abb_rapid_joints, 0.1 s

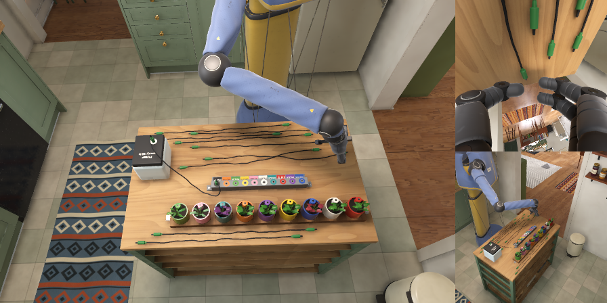R joints 62 38 -75 85 -70 5 -22, 781 -114 947, -11 50 -86, -87 38 32, 23, tips 0 -24 158, 15 22 160, -15 22 160. Torso joints 920. Base. Camera 1235 -768 2071, -48 15 -87, 37 93 -4
MoveAbsJ [61.6,38.2,-74.6,84.7,-69.8,4.8,-22.0], vmax, fine, tool0;
g_MoveTo 23.2;
Set_thumb [0.0,-23.7,158.4];
Set_index [15.2,22.1,160.0];
Set_middle [-15.2,22.1,159.9];
Set_torso [920.3];
Set_base [0.0,0.0,0.0];

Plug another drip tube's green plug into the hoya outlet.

MoveAbsJ [67.4,32.8,-82.5,84.6,-74.8,-5.0,-26.5], vmax, fine, tool0;
g_MoveTo 23.8;
Set_index [15.2,22.3,160.1];
Set_middle [-15.2,22.6,159.9];
Set_base [0.1,0.0,0.0];
